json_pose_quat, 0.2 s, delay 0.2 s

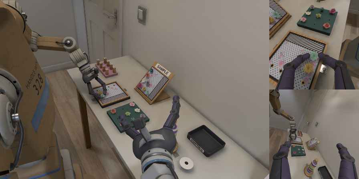R 350 -233 372, 35 93 -7, 86 -29 43, 126, tips 0 -74 146, 0 74 147. L 347 281 37, 36 -53 -77, -83 -56 -1, 22, tips 0 19 146, 0 -19 146. Base. Camera 157 -562 718, 33 73 -60, 92 -38 5
{"right": {"position": [0.350, -0.233, 0.372], "rotation": [0.255, -0.494, -0.540, -0.632], "gripper": 0.126, "thumb": [0.000, -0.074, 0.146], "index": [0.000, 0.074, 0.147]}, "left": {"position": [0.347, 0.281, 0.037], "rotation": [0.157, 0.828, -0.444, 0.303], "gripper": 0.022, "thumb": [0.000, 0.019, 0.146], "index": [0.000, -0.019, 0.146]}, "base": [0.000, 0.000, 0.000]}

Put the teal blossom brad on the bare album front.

{"left": {"gripper": 0.028, "thumb": [0.000, 0.022, 0.146], "index": [0.000, -0.022, 0.147]}}
